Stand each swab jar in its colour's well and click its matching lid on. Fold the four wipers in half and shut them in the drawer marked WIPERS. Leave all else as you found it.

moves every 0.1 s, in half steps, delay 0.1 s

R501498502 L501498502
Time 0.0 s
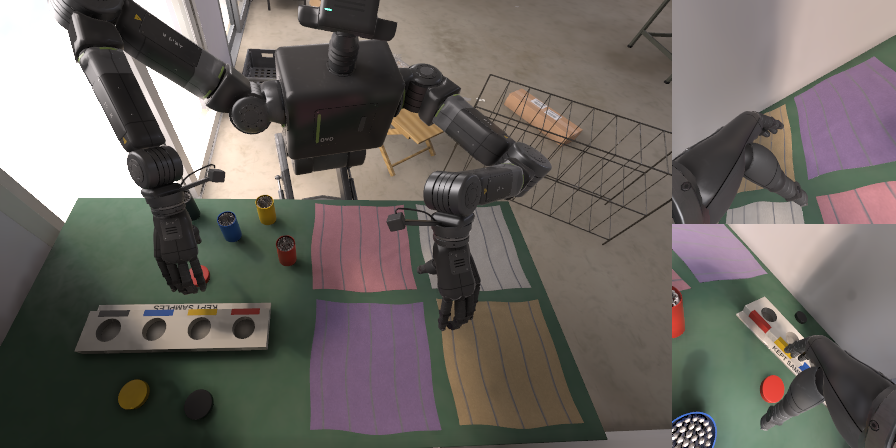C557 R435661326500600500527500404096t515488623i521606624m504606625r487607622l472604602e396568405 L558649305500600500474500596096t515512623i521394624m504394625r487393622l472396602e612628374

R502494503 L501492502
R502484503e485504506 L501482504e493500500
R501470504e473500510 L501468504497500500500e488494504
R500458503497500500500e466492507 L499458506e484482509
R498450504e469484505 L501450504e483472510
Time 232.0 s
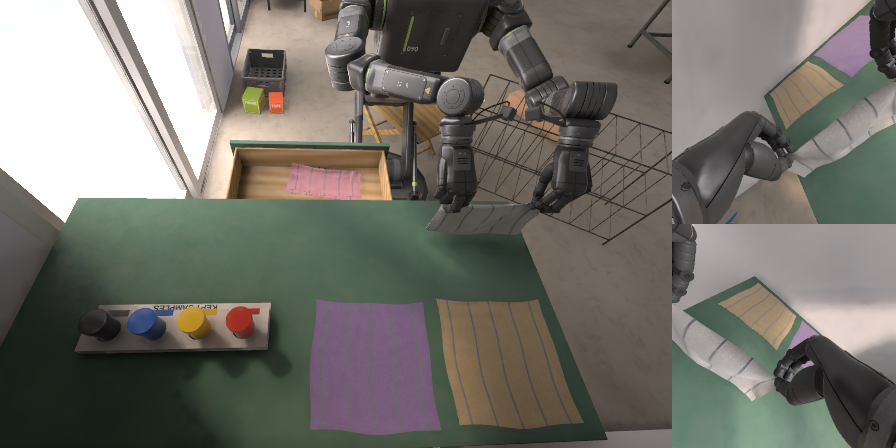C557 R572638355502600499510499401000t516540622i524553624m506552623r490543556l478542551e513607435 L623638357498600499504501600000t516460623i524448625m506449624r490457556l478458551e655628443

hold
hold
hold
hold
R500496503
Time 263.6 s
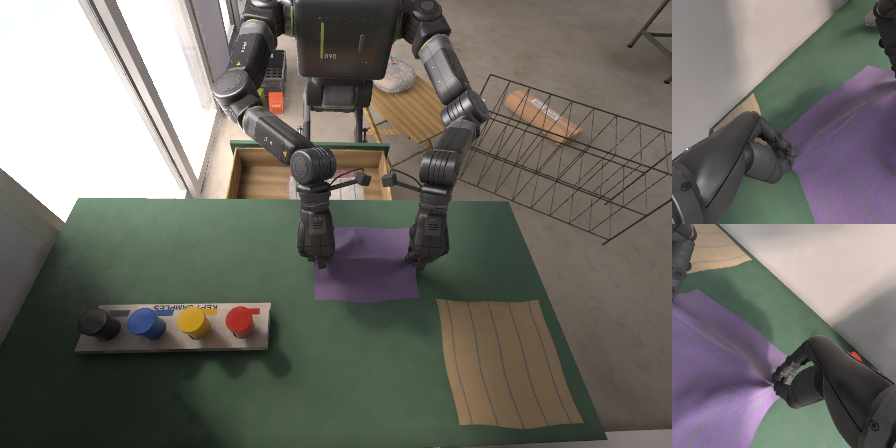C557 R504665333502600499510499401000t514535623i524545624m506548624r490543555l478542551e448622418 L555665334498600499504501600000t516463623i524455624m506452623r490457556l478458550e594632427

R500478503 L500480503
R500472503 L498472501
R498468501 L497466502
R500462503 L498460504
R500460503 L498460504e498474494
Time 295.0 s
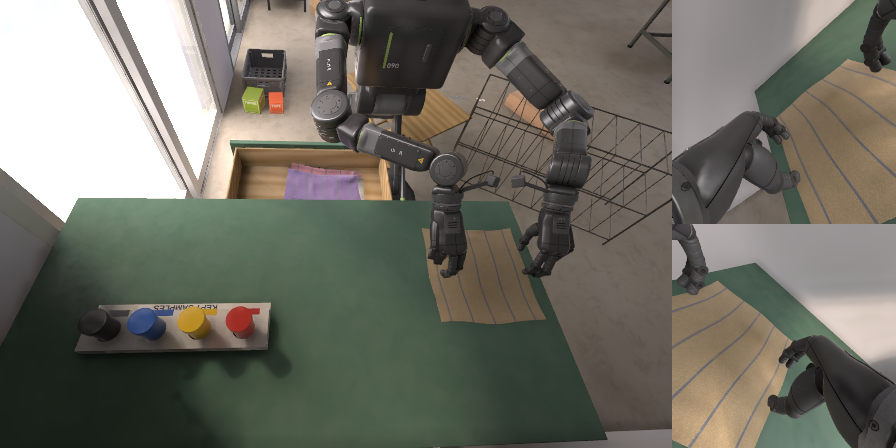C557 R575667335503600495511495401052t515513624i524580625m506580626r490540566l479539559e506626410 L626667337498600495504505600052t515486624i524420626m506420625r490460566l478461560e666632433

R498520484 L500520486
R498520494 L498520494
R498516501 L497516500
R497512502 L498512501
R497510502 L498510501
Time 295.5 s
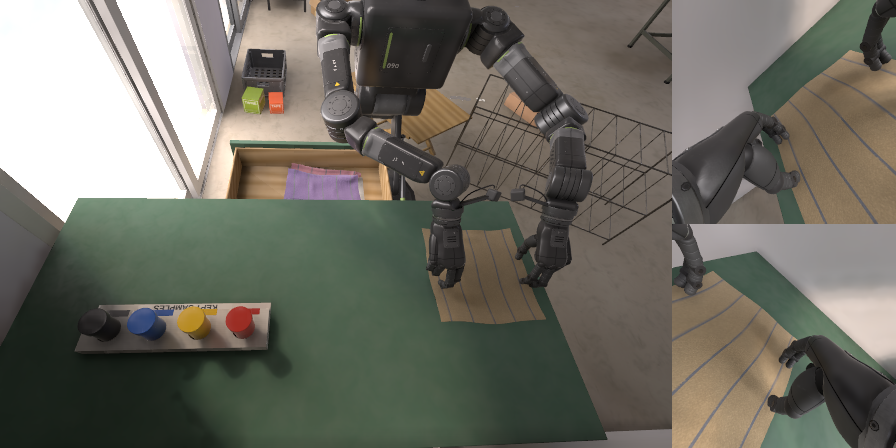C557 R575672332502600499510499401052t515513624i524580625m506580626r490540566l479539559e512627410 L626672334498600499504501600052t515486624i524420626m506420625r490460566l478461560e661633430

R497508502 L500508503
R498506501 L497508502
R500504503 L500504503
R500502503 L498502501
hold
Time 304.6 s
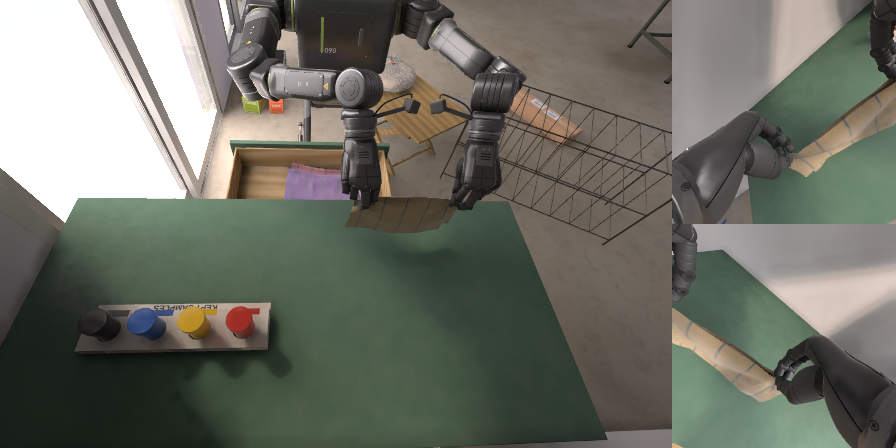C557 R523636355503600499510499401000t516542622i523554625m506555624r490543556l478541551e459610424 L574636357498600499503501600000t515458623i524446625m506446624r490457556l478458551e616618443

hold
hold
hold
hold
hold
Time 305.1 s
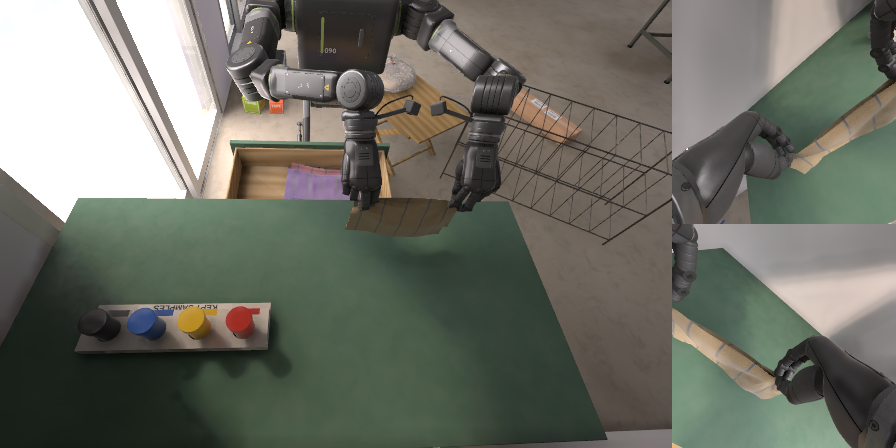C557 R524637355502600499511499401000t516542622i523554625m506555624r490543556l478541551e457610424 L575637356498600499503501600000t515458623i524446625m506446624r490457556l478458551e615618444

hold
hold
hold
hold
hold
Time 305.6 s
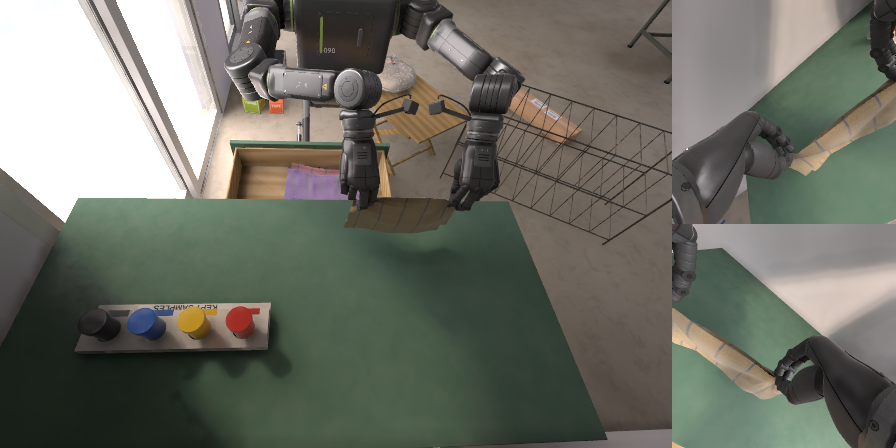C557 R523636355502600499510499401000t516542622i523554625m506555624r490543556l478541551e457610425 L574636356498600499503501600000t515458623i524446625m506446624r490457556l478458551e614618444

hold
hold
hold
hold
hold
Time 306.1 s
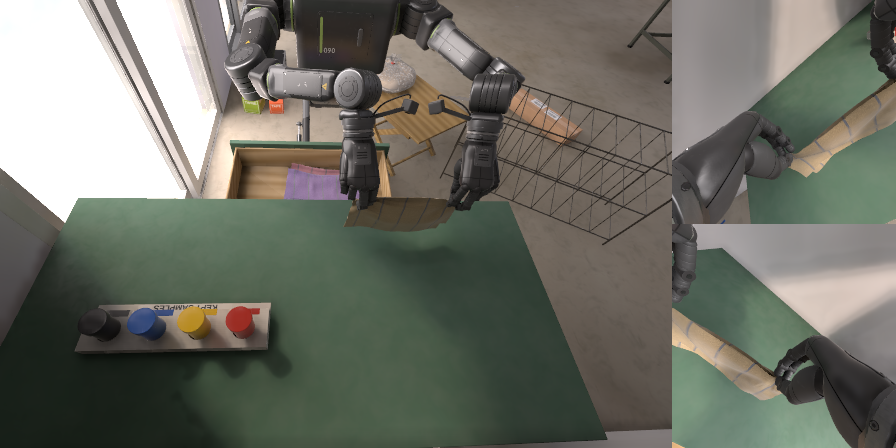C557 R523636355502600499510499401000t516542622i523554625m506555624r490543556l478541551e457610425 L574636356498600499503501600000t515458623i524446625m506446624r490457556l478458551e614618444

hold
hold
hold
hold
hold
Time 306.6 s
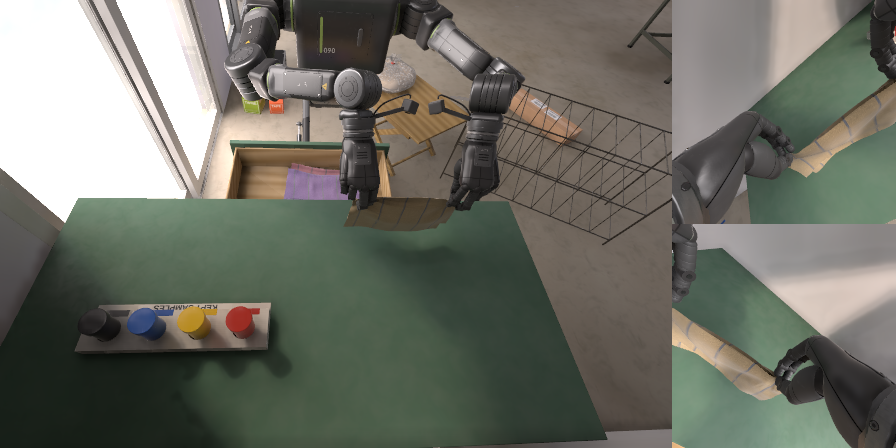C557 R523636355502600499510499401000t516542622i523554625m506555624r490543556l478541551e457610425 L574636356498600499503501600000t515458623i524446625m506446624r490457556l478458551e614618444

R495498503 L495496503
R490498507 L490498507
R484498512 L484498512
R477498516 L479498515
R471498521 L471498521
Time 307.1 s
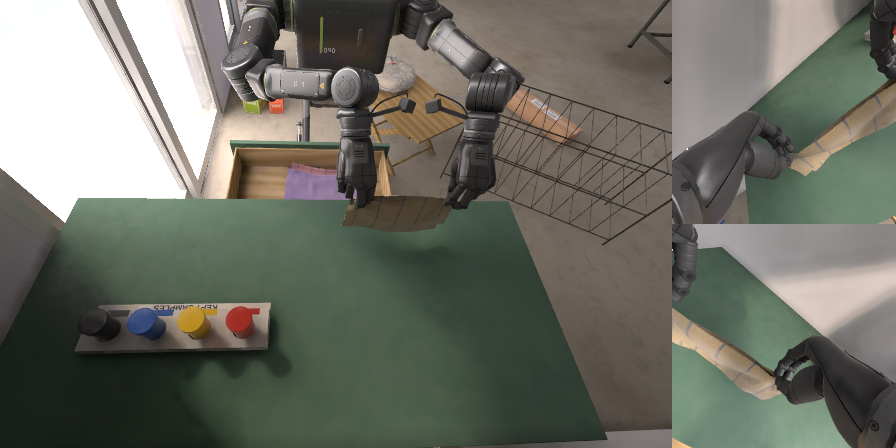C557 R522637356502600499510499401000t516542622i523554625m506555624r490543556l478541551e455610425 L572636358498600499503501600000t515458623i524446625m506446624r490457556l478458551e614618444

R464498526 L464498526
R458498530 L456498531
R453498534 L453498534
R448500534 L448500534
R447500536 L448500534
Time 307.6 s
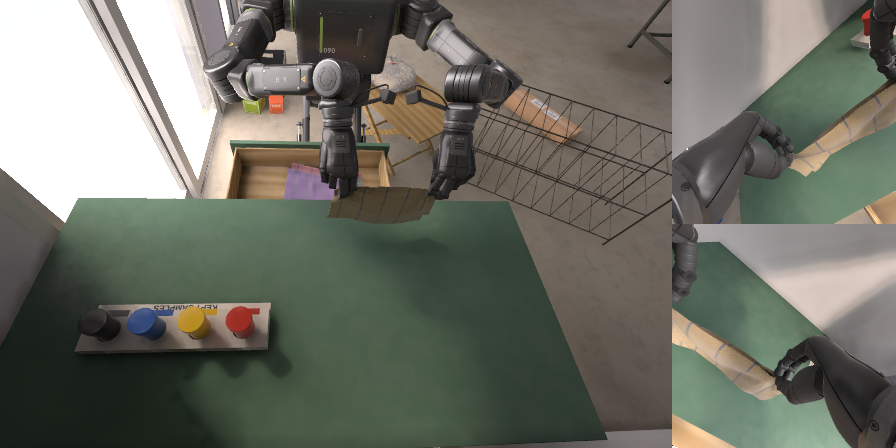C557 R512637363502600499510498401000t516542622i523554625m506555624r490543556l478541551e444613426 L562637364498600499503502600000t515458623i524446625m506446624r490457556l478458551e614619443

R448500534 L448500534
R450498536 L450498536
R450498536e447502516 L450498536
R450498536 L450498536
R450500536 L448498534e482496488
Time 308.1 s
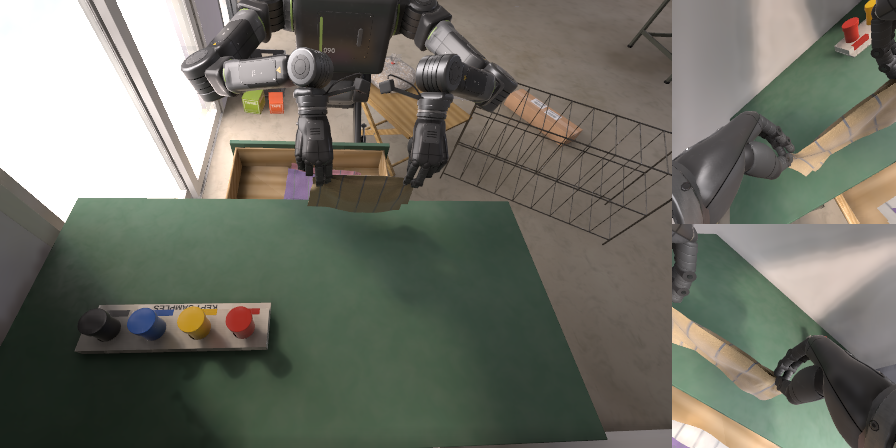C557 R499637371502600499510498401000t516542622i523554625m506555624r490543556l478541551e430616429 L550637373498600499503502600000t515458623i524446625m506446624r490457556l478458551e611621441

R450500536 L450498536
R450500536 L450498536
R450500536 L450500536502502499500
R451500535 L451500535
R451502535 L451504535
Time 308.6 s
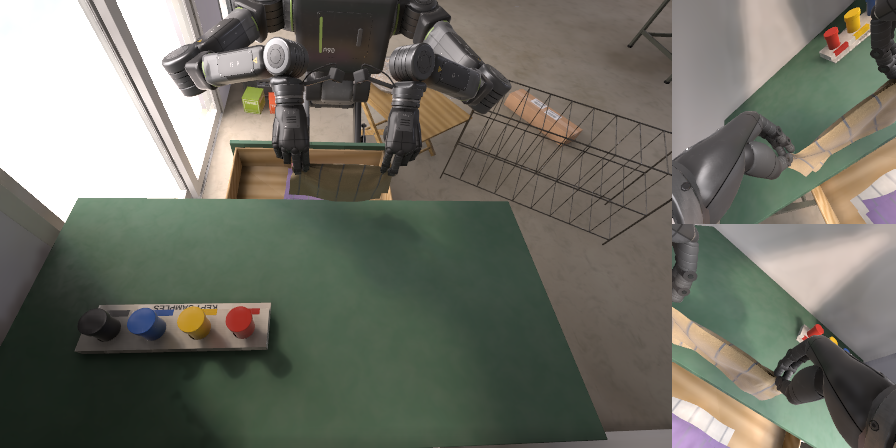C557 R487638380502600499510498401000t516542622i523554625m506555624r490543556l478541551e417617435 L537637381499600499504501600000t515458623i524446625m506446624r490457556l478458551e606621438

R458514535 L458516535
R466528532 L466530532
R481542526 L481542526
R492552520501502502500 L492552520
R500556517 L502558516
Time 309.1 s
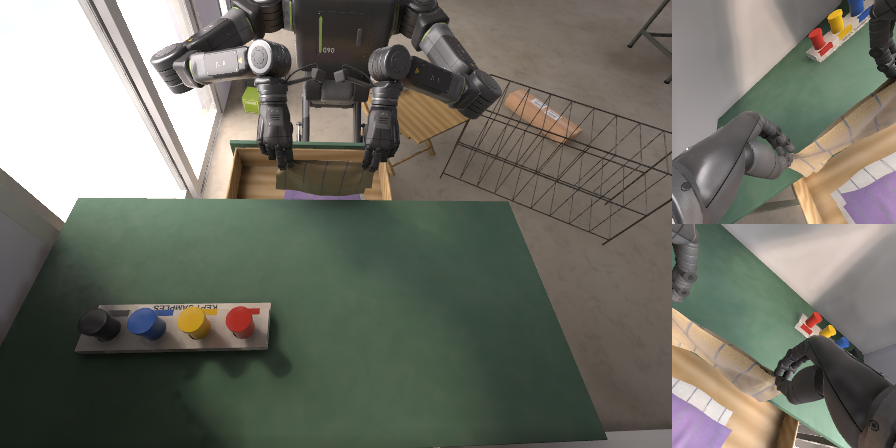C557 R478644387502600499510499401000t516542622i523554625m506555624r490543556l478541551e406621442 L529644388499600499504501600000t515458623i524446625m506446624r490457556l478458551e601624437

R502556516e489522513 L502556516
R502556516e489522515 L502556516e513528515
R500556517e489524515 L500556517e513526515
R500556514e492526516 L500556514
R500558514 L500558514
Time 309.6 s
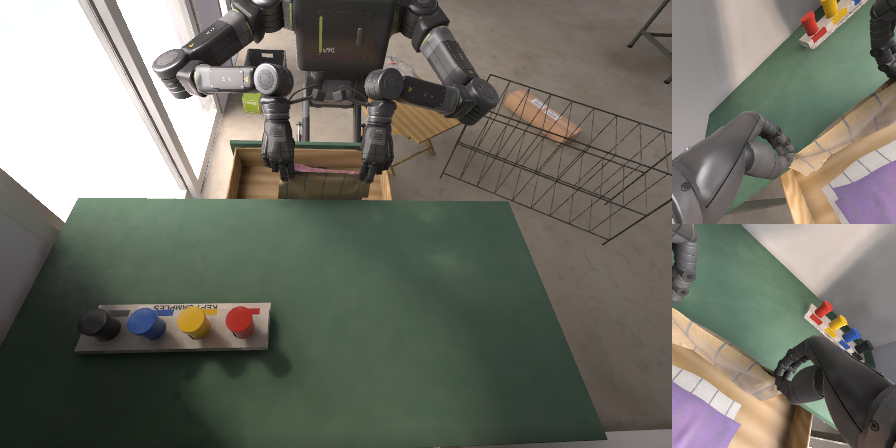C557 R478659390502600499510499400000t516542622i523554625m506555624r490543556l478541551e404627446 L529659392499600499504501600000t515458623i524446625m506446624r490457556l478458551e603632440

R501558512 L501558512
R500556514 L502556513
R500552520 L501552522
R499546530 L499548530
R499542540 L499542540
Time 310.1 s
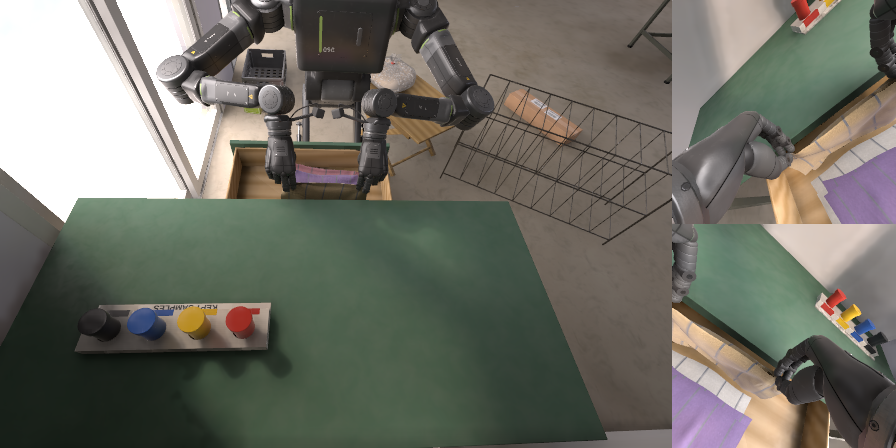C557 R478673394502600499509499400000t516542622i523554625m506555624r490543556l478541551e402634450 L529673396499600499504501600000t515458623i524446625m506446624r490457556l478458551e605639444

R501536546 L499536547
R500532549 L500532549
R498534548 L500534549e510520515
R498538548e487512519 L499536547e509520516
R499538547 L498538546e507522517
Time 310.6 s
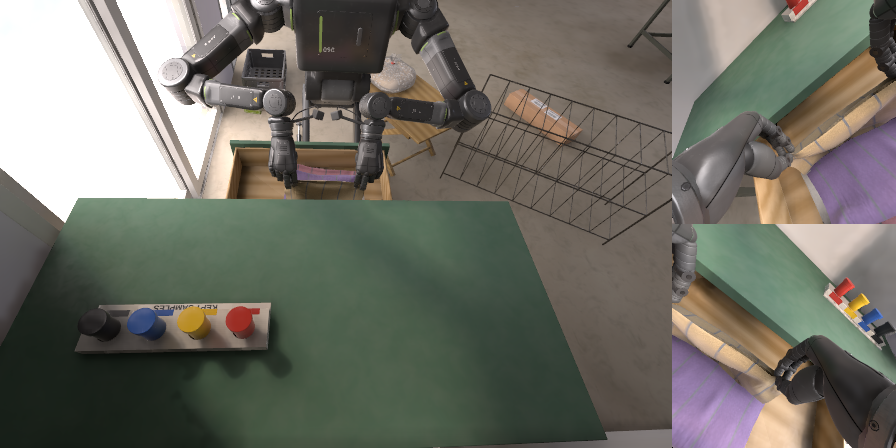C557 R478683405502600499510499400000t516542622i523554625m506555624r490543556l478541551e399639455 L529683407499600499504501600000t515458623i524446625m506446624r490457556l478458551e607646448

R500536544 L500538544e507524520
R501540546 L499540547e507524520
R500538544 L500538544
R500536544 L499538543
R499534543 L500534542
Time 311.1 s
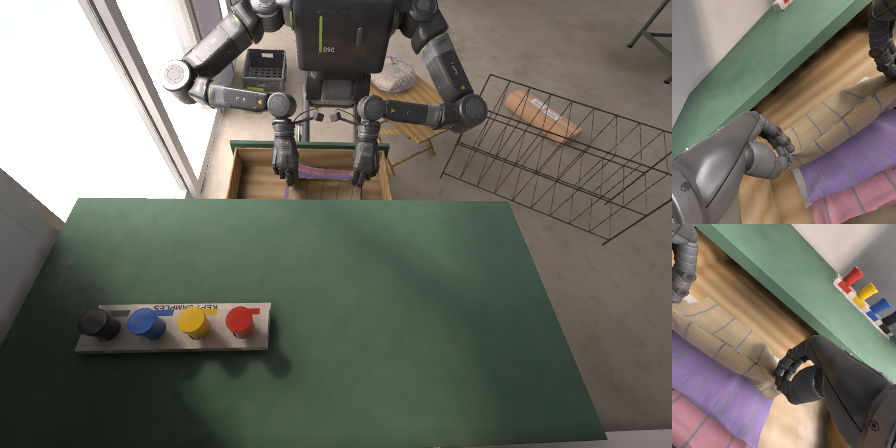C557 R478693416502600499510499400000t516542622i523554625m506555624r490543556l478541551e397643460 L528693418499600499504501600000t515458623i524446625m506446624r490457556l478458551e609651453

R500528537 L501528539
R498520531 L500520532
R499514526 L500514527
R500508520 L500508520
R501504512 L501504512
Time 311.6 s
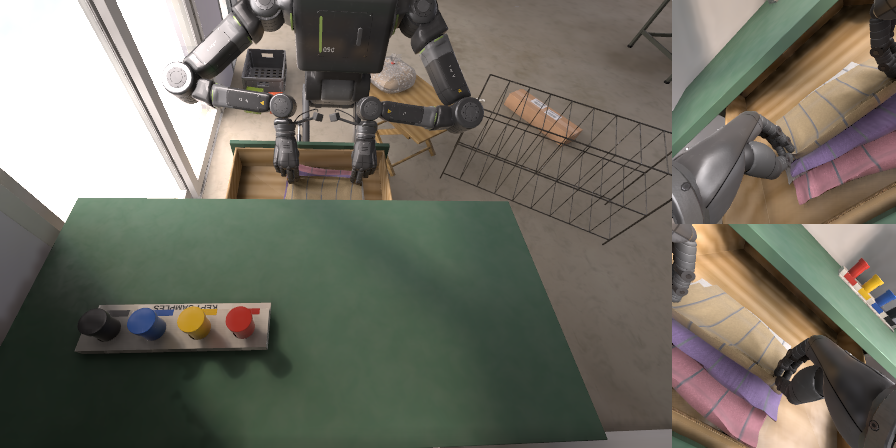C557 R477699424502600499510499400000t516542622i523554625m506555624r490543556l478541551e396646465 L528699426499600499504501600000t515458623i524446626m506446624r490457556l478458551e609656457

R502502506
hold
hold
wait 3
R503498500 L503500500
hold
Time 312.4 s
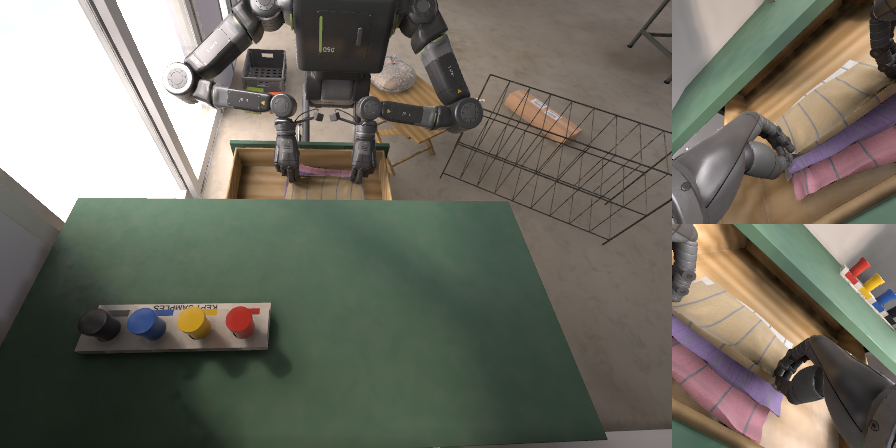C557 R478700425502600499510499400000t516542622i523554625m506555624r490543556l478541551e396647465 L528699427499600499504501600000t515458623i524446626m506446624r490457556l478458551e609657458

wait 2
Ri499495498
Rt500501500i500500499m500501500r500499502l500499501 Lt501497498i499501498m500499499r500501502l500501501
Rt500488502i500510501m500511501r500499504l501498506 Lt500510501i500490500m500490501r500502506l501501503
Rt499480502i500517501m500517501r500497507l501498505 Lt500519501i500483500m500483501l501503506
Rt499481502i500516501r500498507 Lt500519502i500483501r500501507l501502507
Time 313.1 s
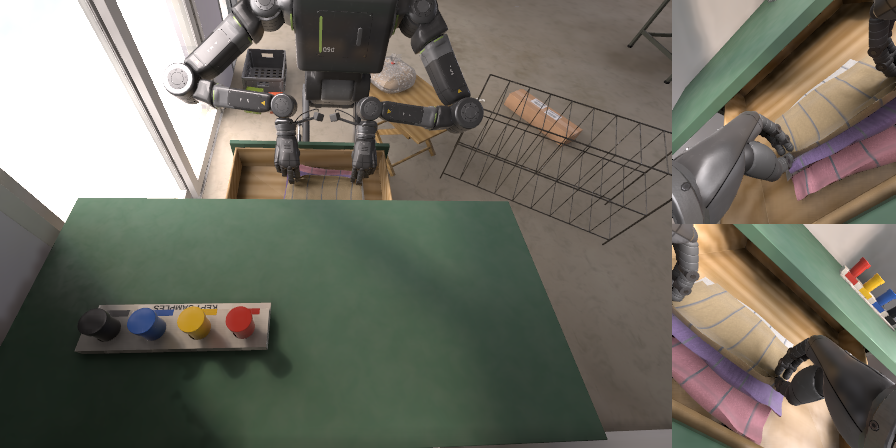C557 R478700425502600499510499400009t516536623i523560625m506561625r490542559l479540554e396647465 L528700427499600499504501600008t515463623i523441625m506439624r490459560l479459553e609657458

Rl500500502
Rt500496500 Li500497500r500501503l500500502
Rr500500502l500500502 Ll500500501
Lr500500501
Rl500500502
hold
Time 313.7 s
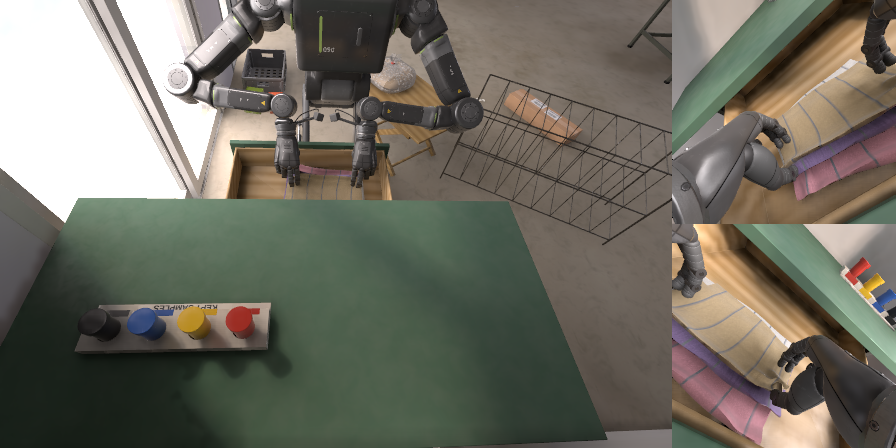C557 R478700425502600499510499400036t515522624i523573625m506572625r490540566l478539559e396647465 L528700427499600499504501600036t515479625i524428625m506428625r490460566l479461560e609657458

hold
L500496500
R502494499 L500494500
R502490499 L502490499
R502488499 L502488499
R502490499 L502484496
R501484494 L501476492e501486487
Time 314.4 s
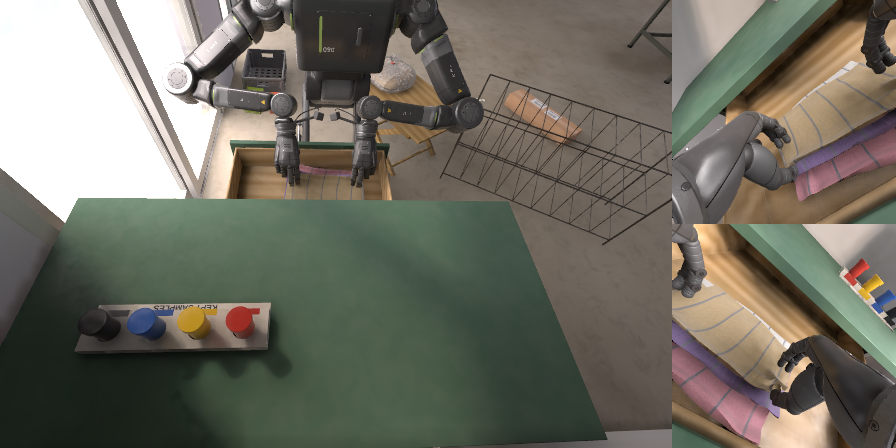C557 R478698425502600499510499400036t515522624i523573625m506572625r490540566l478539560e396647465 L528698426499600499504501600036t515479625i524428625m506428625r490460566l479461560e609657458

R501478492 L501464487e500480483
R501468487 L500450483e498476480
R501460487 L502440482498500501500e498474480
R501452487 L509434479496500501500e505470479
R504444485497498500500 L518432477494500499500e511468485
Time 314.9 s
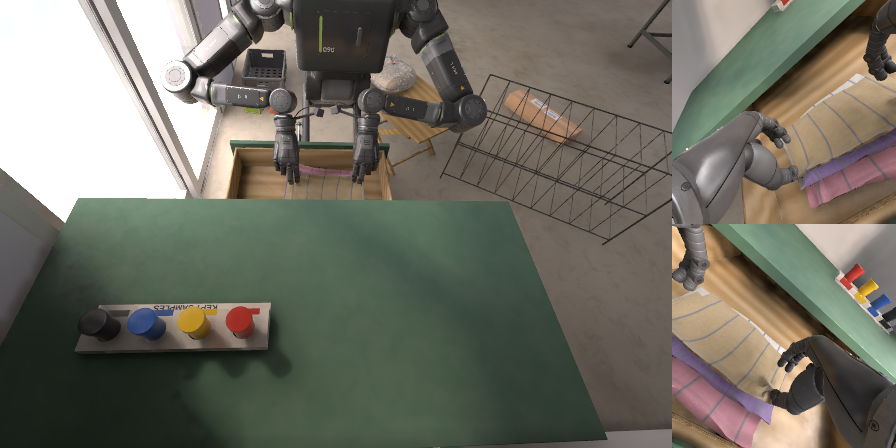C557 R478693422502600499509499400036t515522624i523573625m506572625r490540566l478539560e396644463 L528689423498600499504501600036t515479625i524428625m506428625r490460566l479461560e609652453

R506438484494500499500 L524432475493500500500e517466490
R509434481492500499500 L527432476491500501500e523464494
R513436483490500500500 L531436478490500500500e526464499
R513434481487500499500 L533436477488500501500e527464503
R516440481484500499500 L537440473488500501500
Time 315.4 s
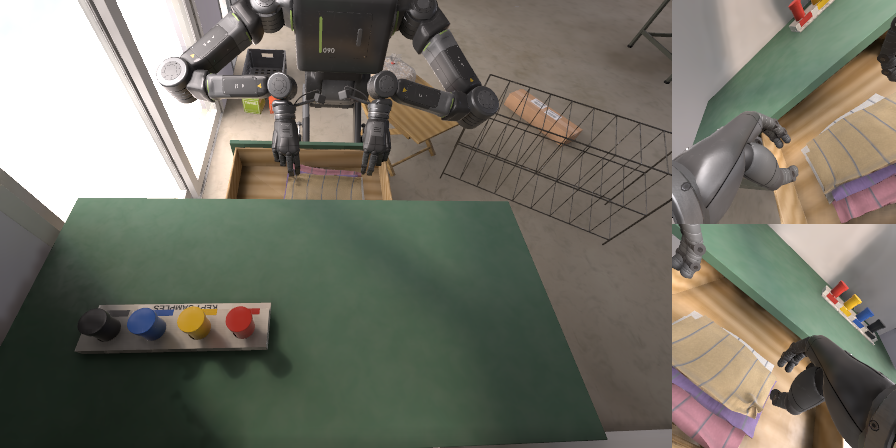C557 R479678418503600494510494401036t515522624i523573625m506572625r490540566l478539560e397640458 L534673416498600492504508600036t515479625i524428625m506428625r490460566l479461560e613643451

R520448480483502500500 L542448470488500501500
R522456479482502498500 L544452469490500500500
R520464480482502498500e519494479 L543456471490500500500
R516472484483502497500 L537462476491500501500
R513478488486500498500 L530470481493500500500
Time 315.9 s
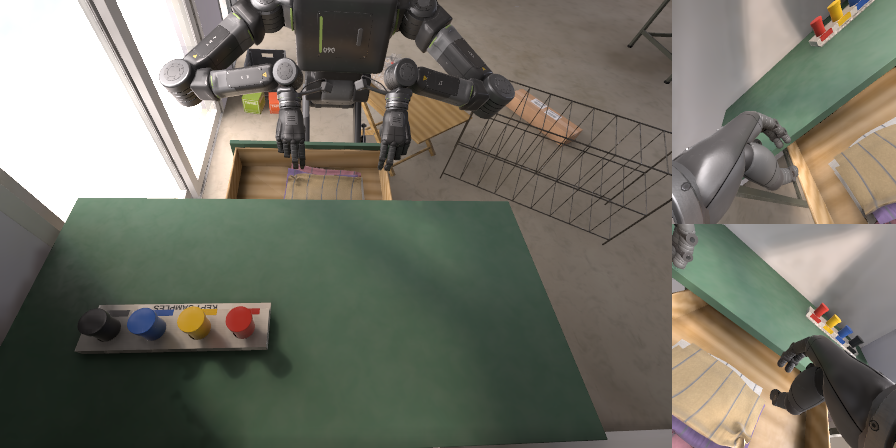C557 R484666412504598480509480402036t515522624i523573625m506572625r490540566l478539560e402638452 L544660408498599483504517598036t515479625i524428625m506428625r490460566l479461560e622636455

R510486493490500500500 L521480488494500499500
R505490497 L513486493
R502496499497500500500 L504492499
hold
hold
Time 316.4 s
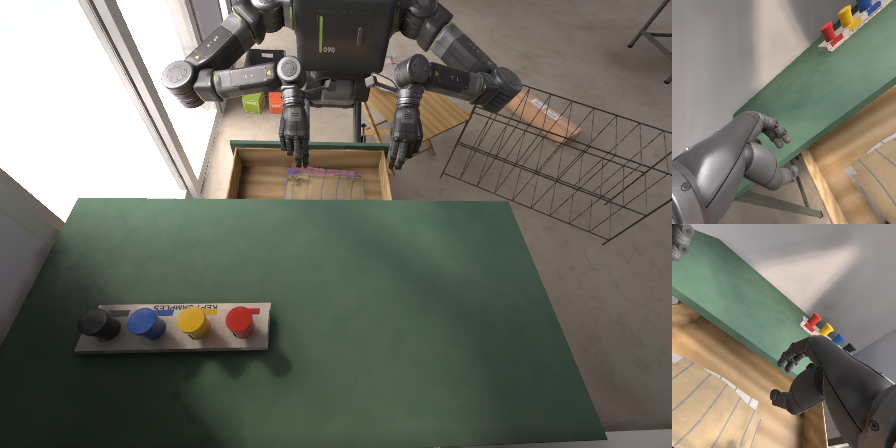C557 R486663409504596473508473404036t515522624i523573625m506572625r490540566l478539560e404638450 L549655405498598480504521598036t515479625i524428625m506428625r490460566l479461560e626633457

hold
hold
L501498502
hold
hold
R500496503
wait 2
R500498503
B499500500
B492503500
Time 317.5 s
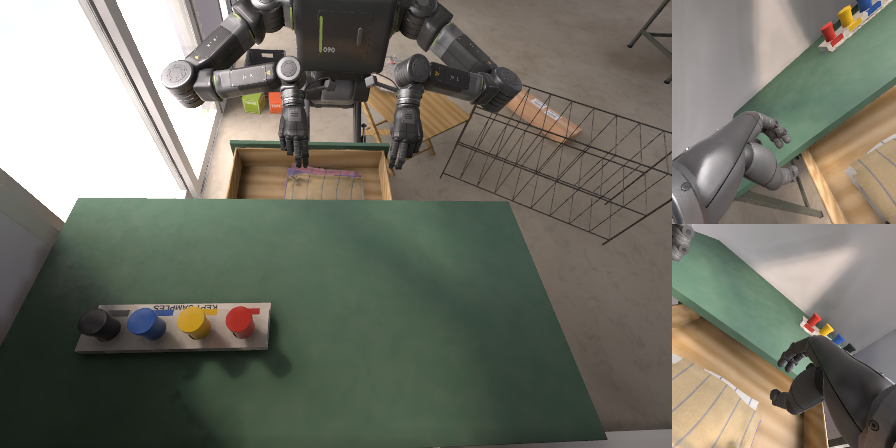C557 R486663409504596473508472404036t515522624i523573625m506572625r490540566l478539560e404638450 L549655405498598480504520598036t515479625i524428625m506428625r490460566l479461560e626633457

B479507500
B463512500
B451515499
B444518499
B443518499
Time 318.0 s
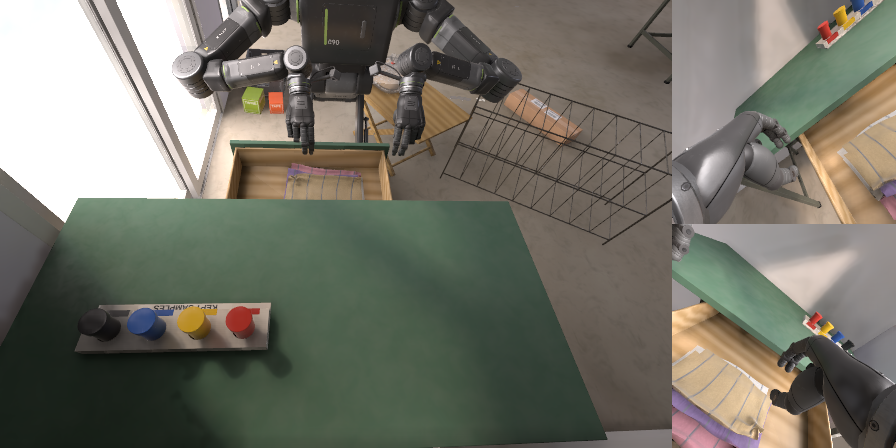C557 R490662426504596473508472404036t515522624i523573625m506572625r490540566l478539560e407638464 L553655421498598479505521598036t515479625i524428625m506428625r490460566l479461560e630633471

B447517500
B456513500
B470509500
B486505500
hold
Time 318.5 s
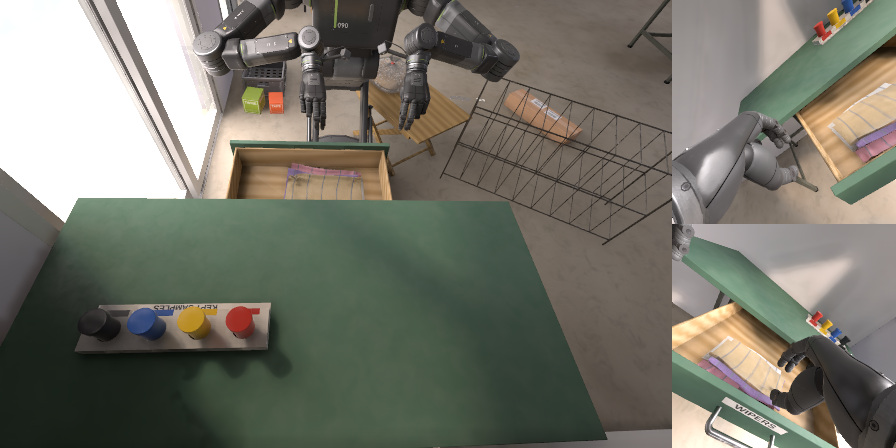C557 R497662450504596472508472404036t515522624i523573625m506572625r490540566l478539560e414638489 L560655445497598479505521598036t515479625i524428625m506428625r490460566l479461560e636633495

hold
hold
hold
hold
hold
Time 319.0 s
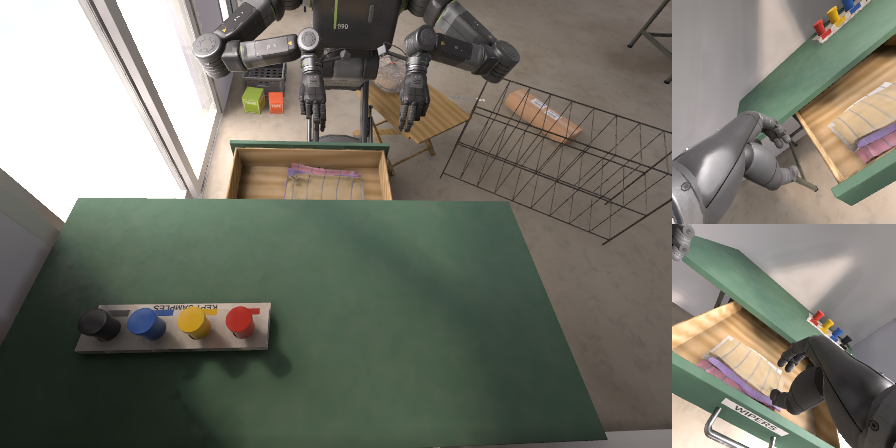C557 R497663448504596473508472404036t515522624i523573625m506572625r490540566l478539560e414638489 L559655443498598480505520598036t515479625i524428625m506428625r490460566l479461560e637633496

hold
hold
R500498503497500500500
R498500504494500499500
R498504504490502500500
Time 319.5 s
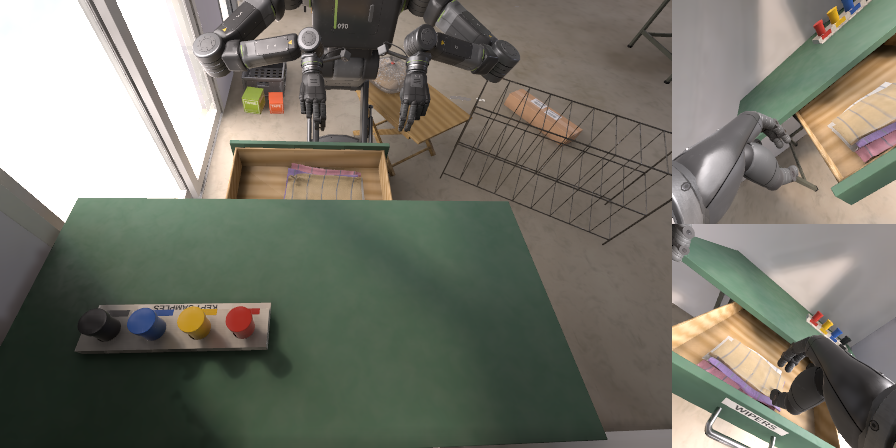C557 R497663448504596472508471405036t515522624i523573625m506572625r490540566l478539560e414638489 L560655443498598480505520598036t515479625i524428625m506428625r490460566l479461560e637633496

R495506503486502500500
R495510503481502501500
R492512503476504500500
R492516506470504499500
R490518507467506499500
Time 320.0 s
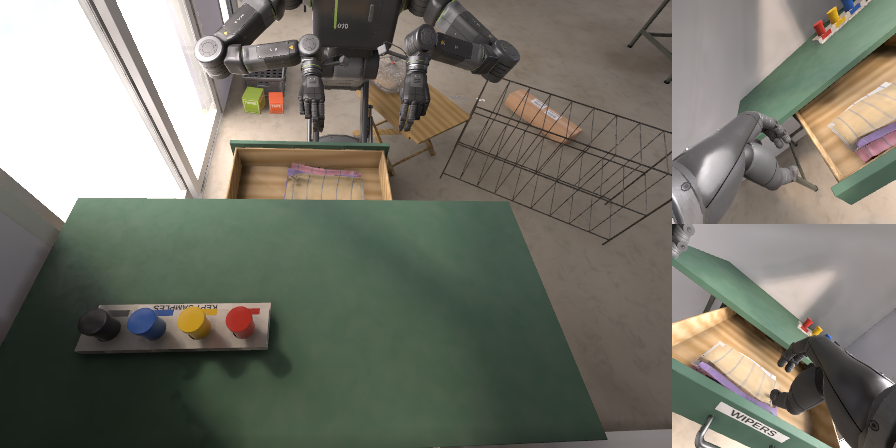C557 R495665448503590457506457410036t515522624i523573625m506572625r490540566l478539560e413641492 L560655443498598480505520598036t515479625i524428625m506428625r490460566l479461560e637633496

R491520509464506498500
R491522511463504500500e495530528
R490526517461502501500e495530531
R490528524462502498500e496532532
R493532535462502498500e500538537
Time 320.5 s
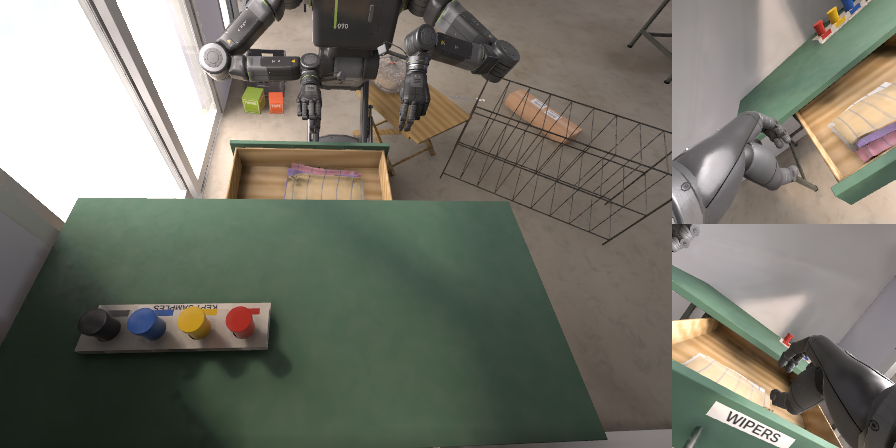C557 R493670450502573431503431427036t515522624i523573625m506572625r490540566l478539560e412649499 L560655443498598480505520598036t515479625i524428625m506428625r490460566l479461560e637633496

R493536545464500498500e502538538
R494542551470500499500e506536535
R495546548478500501500
R497546544487500499500
R495550541
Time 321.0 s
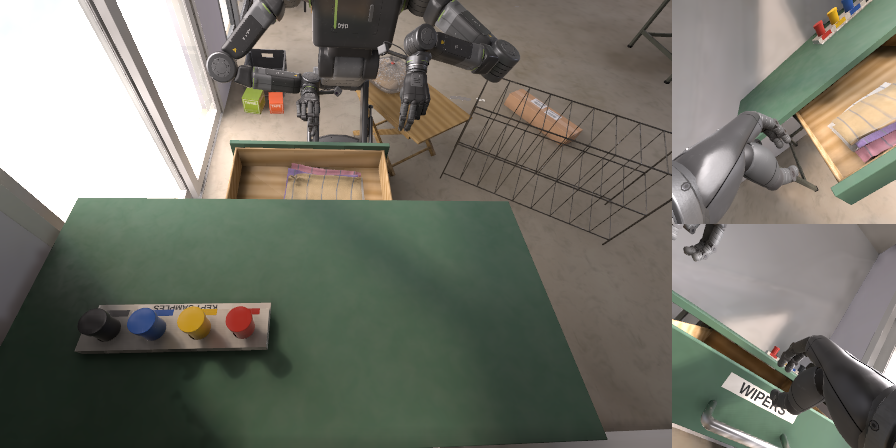C557 R491680460502554416502416447036t515522624i523573625m506572625r490540566l478539560e413658508 L560655444498598479505521598036t515479625i524428625m506428625r490460566l479461560e637633496

R495552538503500500500
R495552531507500500500
R498554518513500501500e506510508
R498554504516500501500e506506498
R500544486514500500500
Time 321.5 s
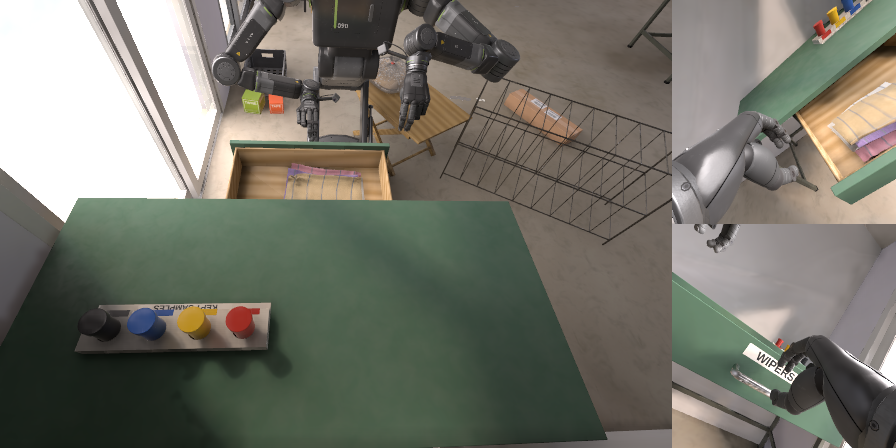C557 R491694467502558418502418443036t515522624i523573625m506572625r490540566l478539560e414663514 L560655444498598479505521598036t515479625i524428625m506428625r490460566l479461560e637633496

R499536474512500499500
R502524472507500500500
R501518477506500501500
R501510484
R499506491
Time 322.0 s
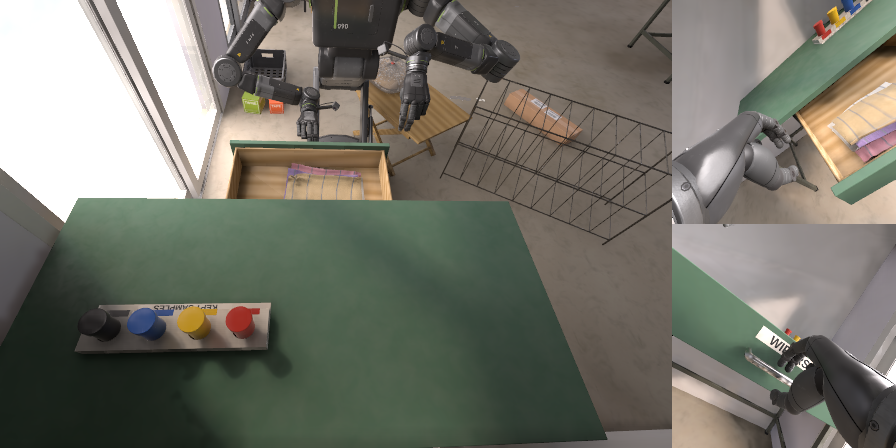C557 R491702462502564423502423436036t515522624i523573625m506572625r490540566l478539560e415663512 L560655444498598480505521598036t515479625i524428625m506428625r490460566l479461560e637633496

R499502496
hold
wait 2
Rt500505500i500495500m500496500
hold
Ri500495500m500496500
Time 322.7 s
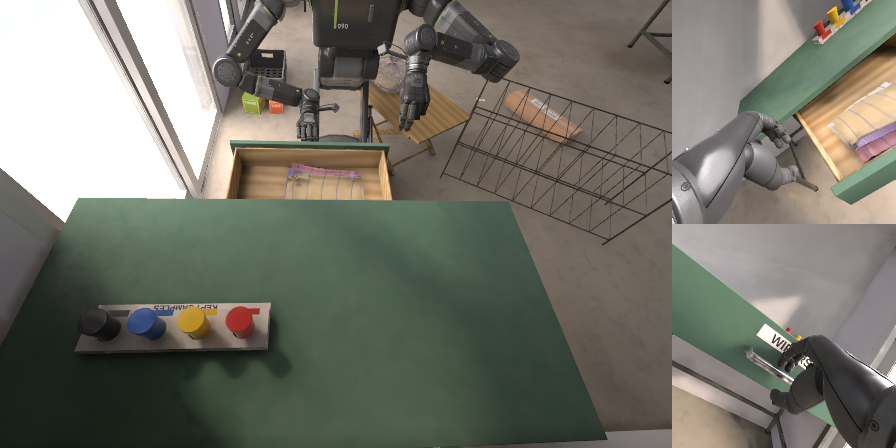C557 R491703461502564423502423436034t515523624i523571626m506571625r490540566l478539560e415663512 L560655444498598480505521598036t515479625i524428625m506428625r490460566l479461560e637633496

Rt500504500i500495500m500496500
Rt500504500i500495500m500496500
Rt500504500i500494500m500496500
Rt500504500i500494500m500496500
Rt500504500i500494500m500496500
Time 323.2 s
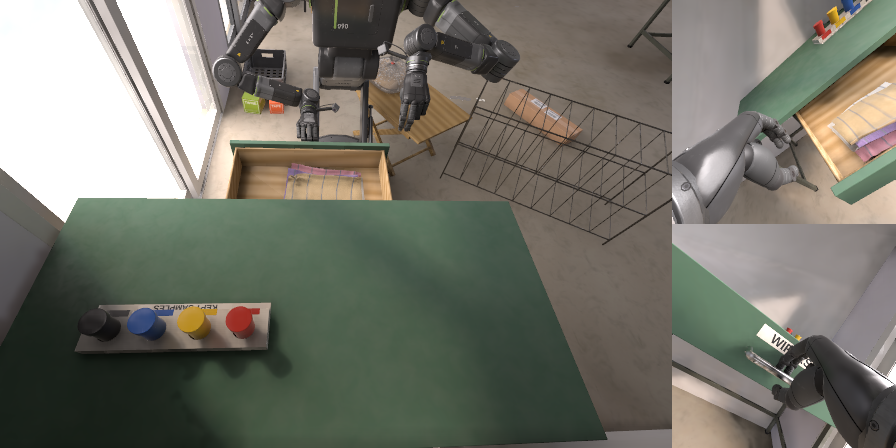C557 R491703461502564423502423436019t515530624i523563626m506564625r490540566l478539560e415663512 L560655444498598480505521598036t515479625i524428625m506428625r490460566l479461560e637633496

Rt500504500i500494500m500495500
Rt500504500i500494500m500495500
Rt500504500i500494500m500495500
Rt500504500i500498499m500495500
Rt500504500m500495500
